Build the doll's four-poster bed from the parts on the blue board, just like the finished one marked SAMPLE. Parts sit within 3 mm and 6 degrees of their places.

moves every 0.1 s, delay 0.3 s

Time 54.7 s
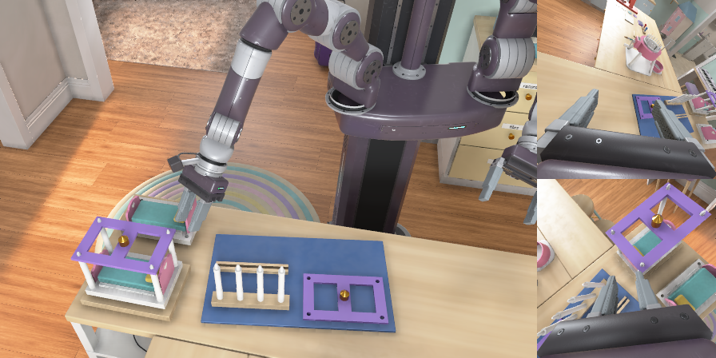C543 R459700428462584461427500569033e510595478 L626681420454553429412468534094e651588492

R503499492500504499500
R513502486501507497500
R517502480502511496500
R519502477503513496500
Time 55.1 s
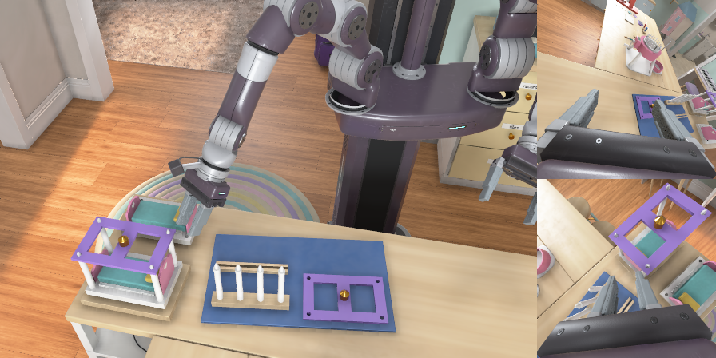C543 R460699424460584464432499573033e513596477 L626681420454553429412468534094e651588492

R521505476504514494500
R521509477504513494500
R516512483503510495500
R510512490501506496500
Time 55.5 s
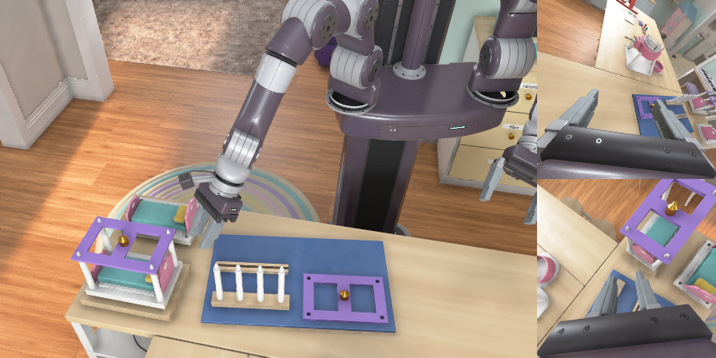C543 R468700416460588473444500583033e521602474 L626681420454553429412468534094e651588492

R504509496
R501506500
hold
R499502501500500500500
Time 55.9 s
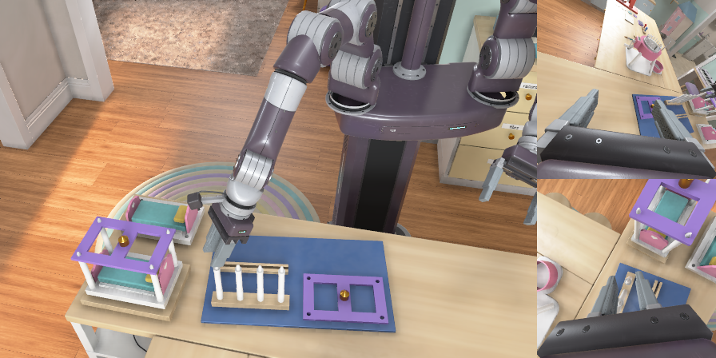C543 R475705409463591482456500590033e524607466 L626681420454553429412468534094e651588492

hold
hold
hold
R498508501
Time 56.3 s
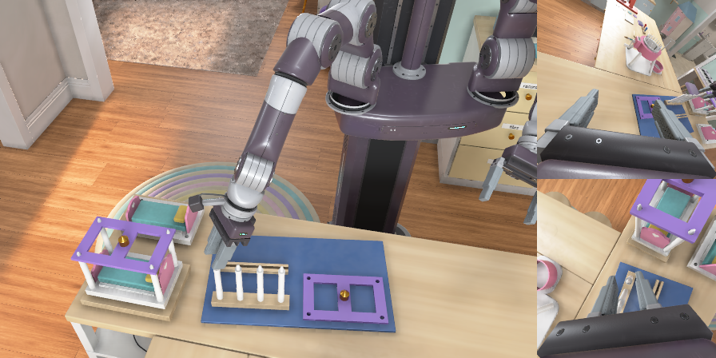C543 R475706409463591482456500590033e523608466 L626681420454553429412468534094e651588492

R497517501
R497523501
R498524501500501500500
R499520501
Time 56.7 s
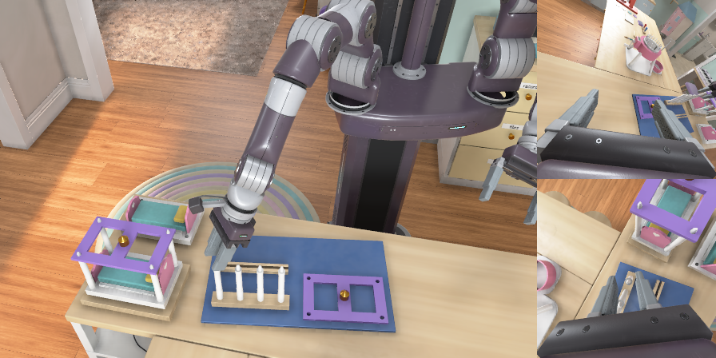C543 R475708409463591482456500590033e523609465 L626681420453553429412468534094e651588492

R500514501500500500500
R499508501
R499504501
hold
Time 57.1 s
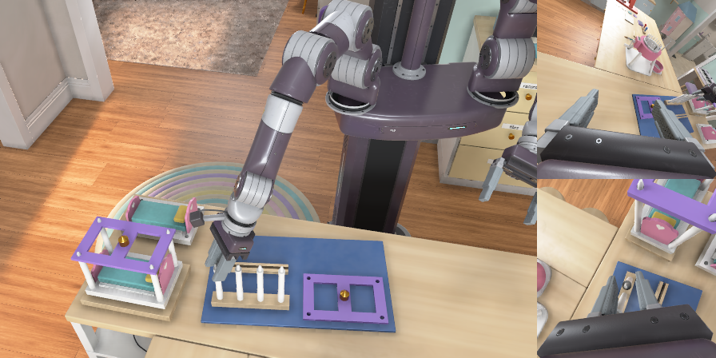C543 R475717409463591482456499590033e522615463 L626681420454553429412468534094e651588492

hold
R499501501500500500467
hold
hold
R499500501
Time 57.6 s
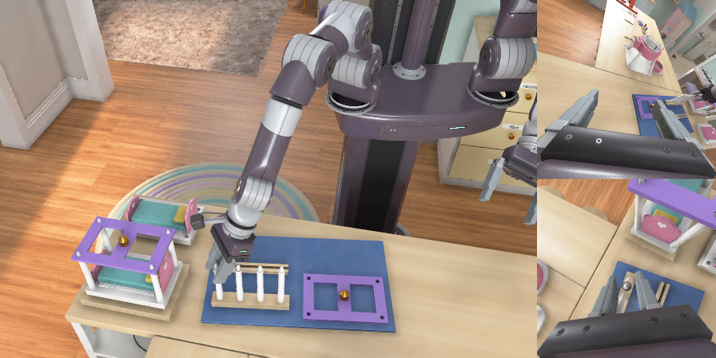C543 R475718409463591482456499590033e521617462 L626681420454553429412468534094e651588492

hold
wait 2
R499494501
R499487501
R499480502
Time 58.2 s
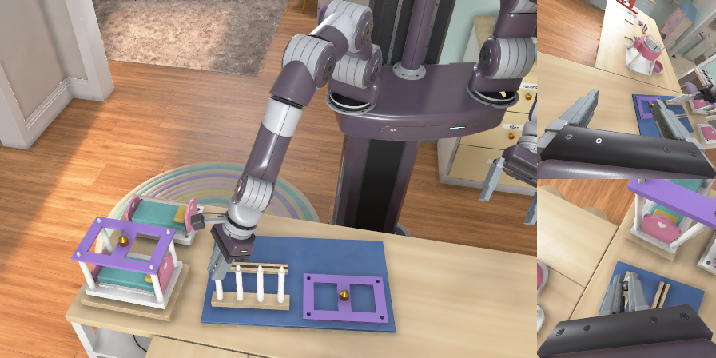C543 R475718409462591482456499590013e521617462 L626681420454553429412468534094e651588492

R498476503
R493476511500502500500
R488479521500504500500
R481484534500507500500
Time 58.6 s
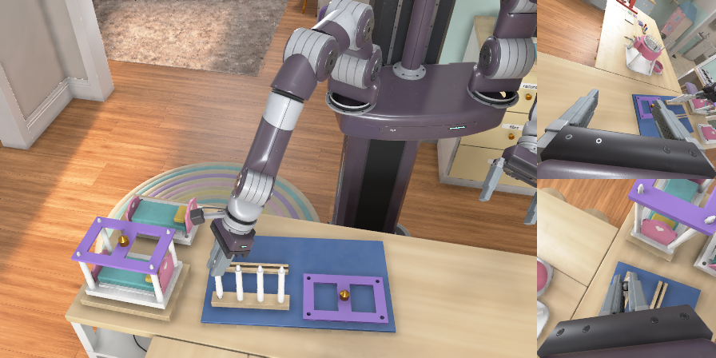C543 R475713409462591482456499590013e522613463 L626681420454553429412468534094e651588492

R475489543500510499500
R471493547500511499500
R468495547501511500500
R465498545501512500500
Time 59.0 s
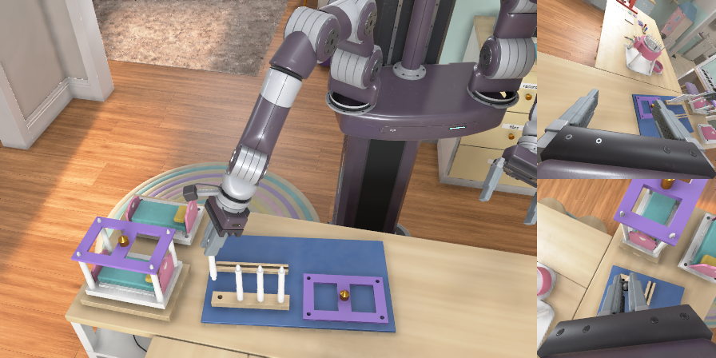C543 R470704417461591484461500592013e522605470 L626681420453553429412467534094e651588492

R462500544501512500500
R459502540500512500500
R456503536500512501500
R452504532501512501500
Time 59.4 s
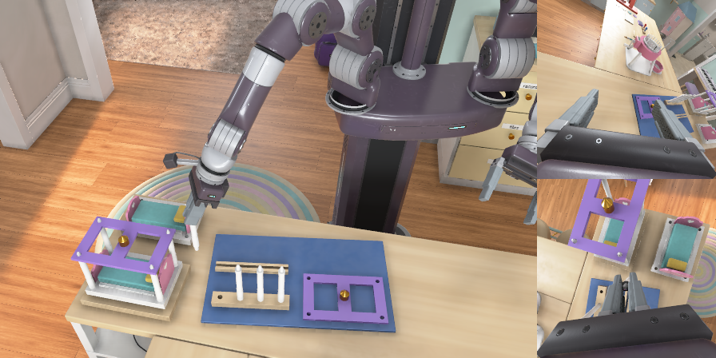C543 R458702436460591490476500597013e516602478 L626681420453553429412467534094e651588492

R450505529501512500500
R448507525500512500500
R447509521500512501500
R450511517500511501500
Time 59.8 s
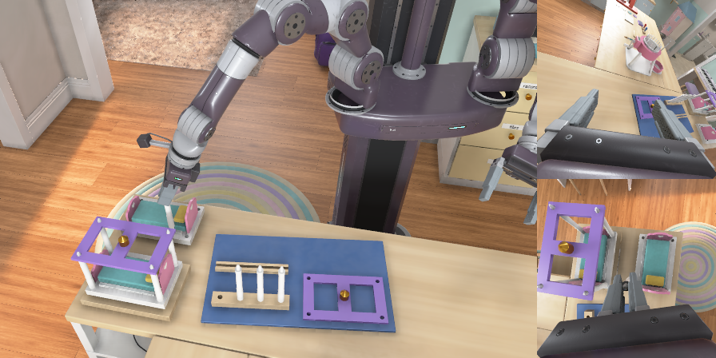C543 R440703451459591498493500600013e507605483 L626681420453553429412467534094e651588492

R454514515500509501500
R467516510500507501500
R479516506500504501500
R490512502
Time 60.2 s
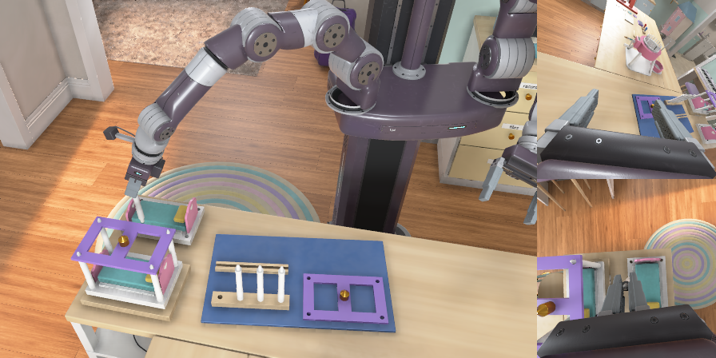C543 R420706460460591505510499599013e494617485 L626681420453553429412467534094e651588492

R496507501
R499504500
R499503501
hold
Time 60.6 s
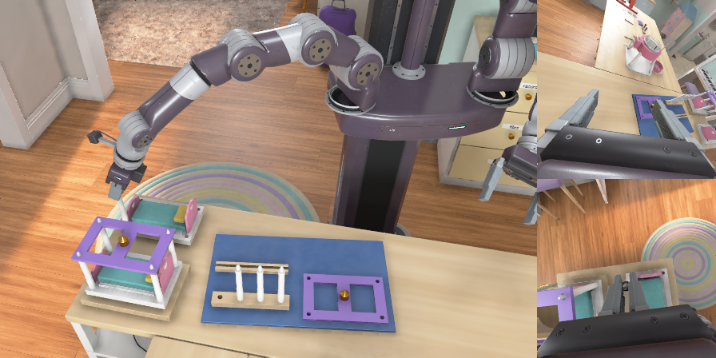C543 R410712463460591508517499599013e488627485 L626681420453553429412468534094e651588492

R498502501
hold
hold
hold
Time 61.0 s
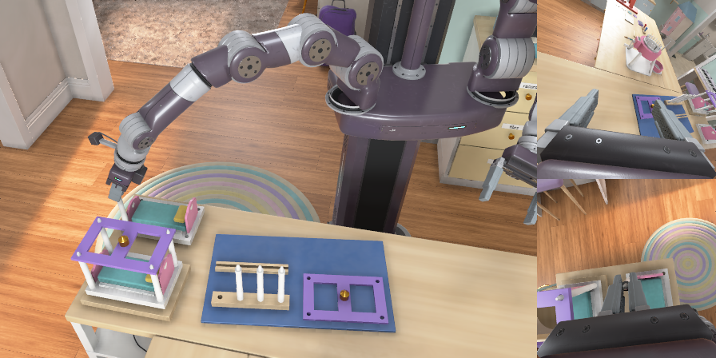C543 R410712463459591508517499599013e488627485 L626681420454553429412468534094e651588492

R498502501
R498504501
R497504502
R497504502
hold
